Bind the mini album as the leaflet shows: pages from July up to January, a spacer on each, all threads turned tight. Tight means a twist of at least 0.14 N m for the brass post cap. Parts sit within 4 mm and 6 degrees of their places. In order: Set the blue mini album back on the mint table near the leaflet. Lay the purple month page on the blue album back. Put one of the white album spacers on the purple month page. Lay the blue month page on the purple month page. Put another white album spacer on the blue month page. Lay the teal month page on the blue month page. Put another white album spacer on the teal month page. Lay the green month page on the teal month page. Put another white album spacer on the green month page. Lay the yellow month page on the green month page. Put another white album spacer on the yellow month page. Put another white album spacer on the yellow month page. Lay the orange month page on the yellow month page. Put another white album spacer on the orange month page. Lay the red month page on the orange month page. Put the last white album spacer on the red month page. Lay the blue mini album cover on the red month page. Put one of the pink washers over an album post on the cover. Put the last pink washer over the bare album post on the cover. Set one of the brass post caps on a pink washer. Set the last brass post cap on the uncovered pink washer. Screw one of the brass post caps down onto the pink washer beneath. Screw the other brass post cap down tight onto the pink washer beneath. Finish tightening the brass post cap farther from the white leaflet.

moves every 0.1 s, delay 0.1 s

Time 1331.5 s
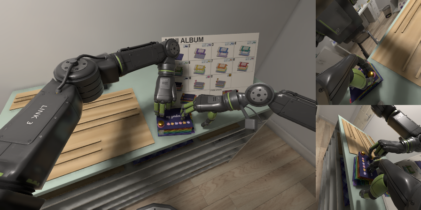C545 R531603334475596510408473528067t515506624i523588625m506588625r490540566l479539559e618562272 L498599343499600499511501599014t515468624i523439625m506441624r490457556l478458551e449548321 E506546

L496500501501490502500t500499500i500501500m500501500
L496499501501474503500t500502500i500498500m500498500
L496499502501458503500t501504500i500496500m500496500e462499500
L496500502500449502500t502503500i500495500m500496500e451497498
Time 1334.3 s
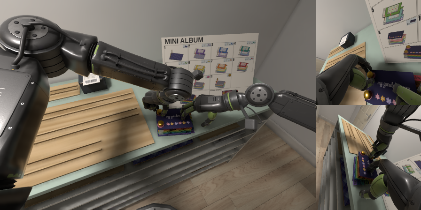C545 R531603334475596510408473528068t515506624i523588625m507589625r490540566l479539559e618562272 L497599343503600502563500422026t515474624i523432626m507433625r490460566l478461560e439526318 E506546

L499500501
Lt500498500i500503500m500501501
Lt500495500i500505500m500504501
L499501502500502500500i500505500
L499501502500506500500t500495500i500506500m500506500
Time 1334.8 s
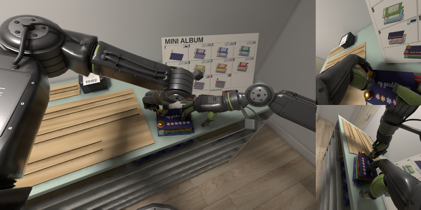C545 R531603334475596510408473528068t515506624i523588625m506588625r490540566l479539559e618562272 L497599343503600502562500422023t515472624i523435626m507434626r490460566l478461560e439526318 E506546

L498500502500511500500t501495498i500502499m500503498
L498500502500523499500t502484495i499506498m499506497r500500497l501500498e480496497
L499500502500539499500t502477491i499509496m499508495
L498500502500548499500t501475491i498510496m499508496r500500497l501500497e456499492
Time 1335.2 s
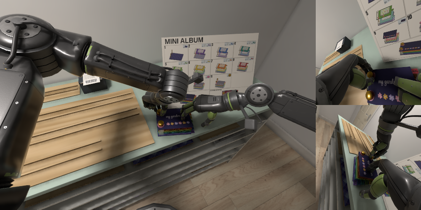C545 R531603334475596510408473528068t515506624i523588625m506588625r490540566l479539559e618562272 L497599343503600501546500411016t516470624i523439625m506439624r490460566l479461559e435525317 E506546

L498499502500550499500t501472489i498512495m500510495r500500497l501500497
L499499503501550499500t501472488i498513495m500510495r500500497e455505488
L499499503501550499500t501472488i498515495m500512495r500500497l500500498
L499498502501546499500t501473489i498514495m500511496r500500497l500500498e472500488
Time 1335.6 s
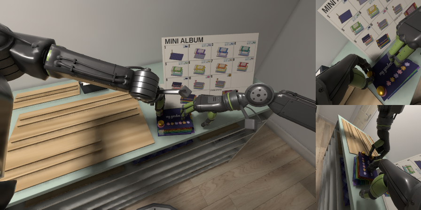C545 R531603334475596510408473528067t515506624i523588625m506588625r490540566l479539559e618562272 L497599343503600498474499403013t516468624i524439625m506440624r490460562l479461556e416526313 E506546

L499498502500539499500t500475490l500500498
L500498502500535499500t500477491i497513495m500510496r500499497l500499498
Rm499491502 L500498502500533498500t499480493i497512496m499509496l500499498
L500498502500532498500t499482493i497511496m499508496
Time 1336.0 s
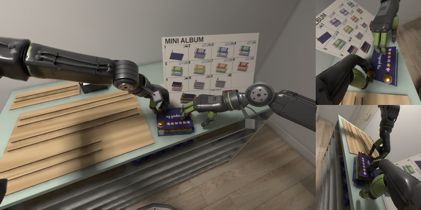C545 R532603334475596510408473528067t515506624i523588625m506588625r490540566l479539559e618562272 L497599343500600497423498436013t516467624i525438625m506440624r491460559l479461553e407527310 E506546

L500498502500532499500t499483494r499499499l500499499e494536506
L499498502500534499500t499484495i498510497m500507497l500499499
L499498502500538499500r499499499
Rm500491502 L499497501501542499500t499483494i498512496r500499499l500499499
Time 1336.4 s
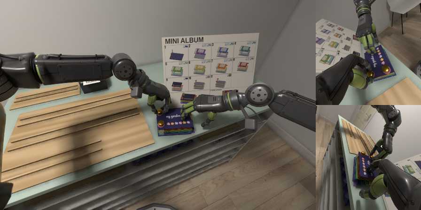C545 R532603334475596510408473528067t515506624i523588625m506588625r490540566l479539559e618562272 L497599343500600496402499480013t516467624i524438625m505439624r490459557l478459552e405541312 E506546

L499498501500546499500
L499498501500549499500t499485495i498512496r500498499
L499498501500551499500t500486495e545509515
L499498500500551499500m500509496
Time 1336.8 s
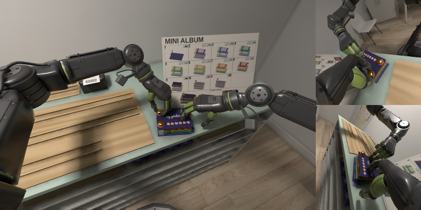C545 R531603334475596510408473528067t515506624i523588625m507588625r490540566l479539559e618562272 L497599343498600497411499546013t514466624i524437625m505438625r490458556l478458551e416550317 E506546

L499499500501551499500i498511496e550498510
L499499500501550500500
L498499500501550500500
Re497502505 L498499500500546500500t502484494m501510496e541488499
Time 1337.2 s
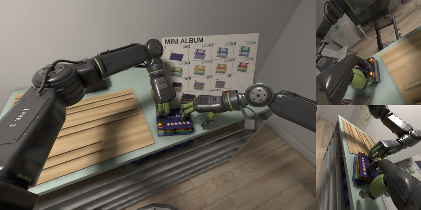C545 R531603334475596510408473528068t515506624i523588625m507588625r490540566l479539559e618562272 L497600343497600500468500595013t513467624i524439625m505438625r490457556l478458551e438551321 E506546

L498499500500528500500t503482494
Rm499490502 Lt503481493i498510496
Lt503480493
hold
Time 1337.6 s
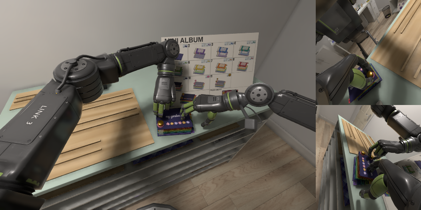C545 R531603334475596510408473528068t515506624i523588625m507589625r490540566l479539559e618562272 L497599343497600500511500599014t513468624i523439625m506439625r490457556l478458551e448548321 E506546

L499500500500500500500
hold
hold
hold
Rm499489502 L499500500500500500500
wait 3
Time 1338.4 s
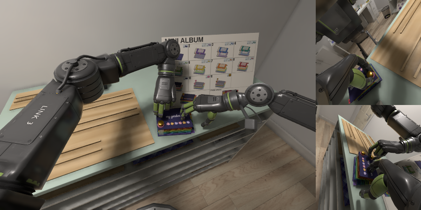C545 R531603334475596510408473528068t515506624i523588625m506588625r490540566l479539559e618562272 L497599343497600501512500599014t513468624i523439625m507439625r490457556l478458551e449548321 E506546

L498499501500496500500t503482494i499509497m499509496
L498498501500489501500t502492498i499504499m500504499
L497498501500473501500t500501500i500499500m500499500
L497498501500458501500t500503500i500497500m500498500e461500500
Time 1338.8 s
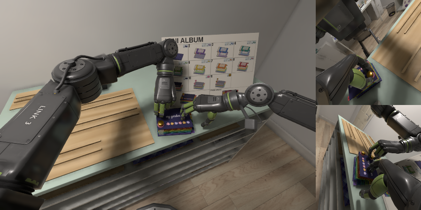C545 R531603334475596510408473528068t515506624i523588625m506588625r490540566l479539559e618562272 L497599343496600501499499600015t513468624i523439625m506438625r490457556l478458551e447548321 E506546

L498498501499450500500t501504500i500496500m500496500
L499498501499448500500
L499499501499447500500e446496490
Rm499489503 L500499501499448500500t500501500m500500499
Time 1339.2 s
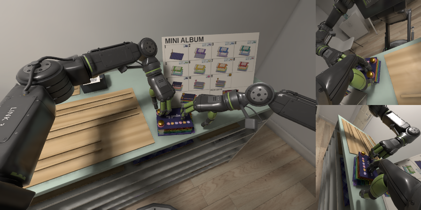C545 R531602334475596510408473528067t515506624i523588625m506588625r490540566l479539559e618562272 L497598343496600498432499574023t514472624i523435625m507434625r490457556l478458551e429549320 E506546

L500499501499448500500
L500499501500449500500i500501500e462482484
Rm500490502 L500500501500453500500
Rm500490502 L500500500500459499500e484467487
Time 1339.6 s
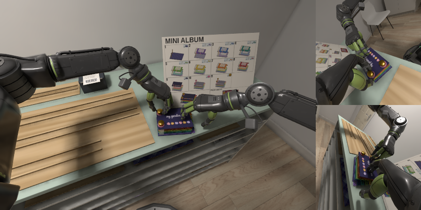C545 R532602334475596510408473528067t515506624i523588625m506587626r490540566l479539559e618562272 L497599344498600497400498506024t514473624i524434625m506434624r490457556l478458551e410544314 E506546

L501501500499463499500
L500500501499467500500i499501499
L500500501499469500500
Rm500491502 L500500500499470500500e507481497
